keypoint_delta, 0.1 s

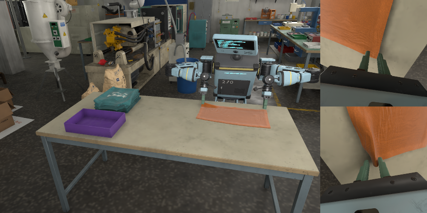R 322 760 1663, -9 95 -31, -26 -32 -91, 26. L 765 759 1545, -9 95 -30, 26 31 91, 22. Base. Camera 788, -1 43 90, 100 3 0

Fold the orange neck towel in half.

R500500500503504513496495487 L500500500503503510497497490
